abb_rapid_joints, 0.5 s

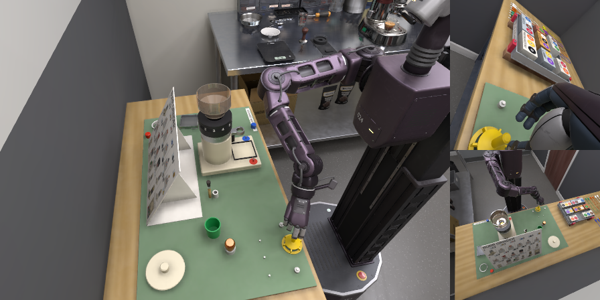R joints 89 -1 -115 104 47 -44 64, 374 195 912, 0 0 -100, 45 89 0, 23, tips 13 21 105, 20 57 105, 5 57 106, -8 34 56, -18 33 50. Torso joints 703. Base. Camera 637 539 1665, -11 -68 -73, -98 18 -2
MoveAbsJ [89.1,-0.7,-114.5,103.6,46.7,-43.9,64.4], vmax, fine, tool0;
g_MoveTo 23.1;
Set_thumb [12.9,21.3,104.7];
Set_index [20.3,57.3,105.1];
Set_middle [4.8,56.8,105.5];
Set_ring [-8.0,33.9,55.8];
Set_little [-17.9,32.8,50.2];
Set_torso [703.2];
Set_base [0.0,0.0,0.0];

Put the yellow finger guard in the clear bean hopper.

MoveAbsJ [83.0,-0.9,-116.3,99.8,40.9,-42.8,64.7], vmax, fine, tool0;
g_MoveTo 23.2;
Set_thumb [13.1,21.2,104.6];
Set_little [-17.3,32.7,49.7];
